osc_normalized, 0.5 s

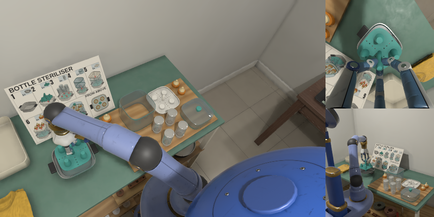R 484 313 173, 1 0 -100, -21 98 0, 9, tips 0 -13 145, 11 6 146, -9 5 146. Base. Camera 4 348 1111, 38 -42 -82, -57 -81 14

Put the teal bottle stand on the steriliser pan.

[0.013, 0.016, -0.060, -0.010, 0.007, -0.014, 0.63, 0.000, 0.000, 0.000, 0.000, 0.000, 0.000, 0.000, 0.000, 0.000, 0.000, 0.000, 0.000]
